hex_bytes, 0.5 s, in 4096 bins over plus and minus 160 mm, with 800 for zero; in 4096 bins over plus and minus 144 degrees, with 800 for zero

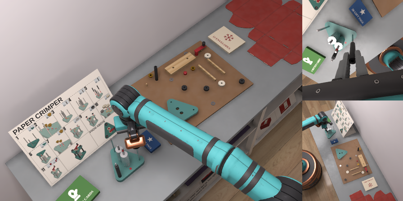R -144 1179 664, 0 100 0, 98 0 21, 13. Camera 1403, -6 82 57, 100 7 0

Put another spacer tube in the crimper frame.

802800884800800800FFF
